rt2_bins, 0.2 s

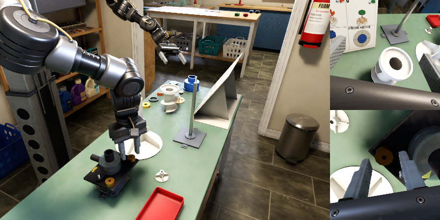R 465 -339 851, 3 -2 -100, -73 -69 0, 41. L 550 246 985, 53 -74 -41, -76 -63 17, 110. Base. Camera 649 -891 1356, -11 86 -51, 99 14 2

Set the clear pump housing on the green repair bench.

0 125 124 154 116 110 143 155 128 128 128 128 128 128 0 128 128 128
